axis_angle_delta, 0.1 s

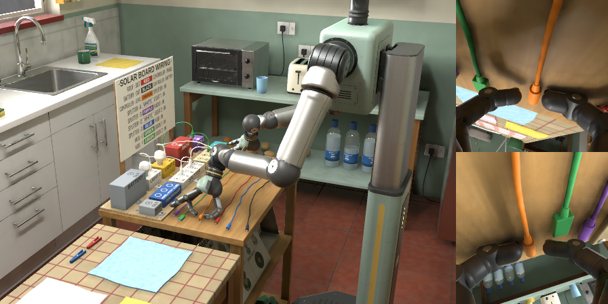R 532 -230 6, 25 -47 -85, 97 9 24, 19, tips 0 -19 128, 23 100 131, 0 18 131, -23 103 129. L 457 349 6, 8 53 -84, -95 -21 -22, 18, tips 0 19 128, 23 -102 129, 0 -18 130, -23 -103 129. Base. Camera -392 1846 947, 41 -83 -37, -90 -45 1

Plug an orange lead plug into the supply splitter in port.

right position: 0.1 0.1 -0.4; rotation: -0.08 -1.00 -0.02 0.8; gripper: 1.5; thumb: 0.0 0.3 0.2; index: 0.0 0.3 -0.3; middle: 0.0 -0.4 0.0; ring: 0.0 0.0 0.0
left position: 0.2 -0.4 -0.3; rotation: 0.36 -0.93 0.10 0.9; gripper: 1.6; thumb: 0.0 -0.2 0.2; index: 0.0 -0.1 -0.1; middle: 0.0 0.4 0.0; ring: 0.0 0.0 0.0
base: 0.0 0.0 0.0
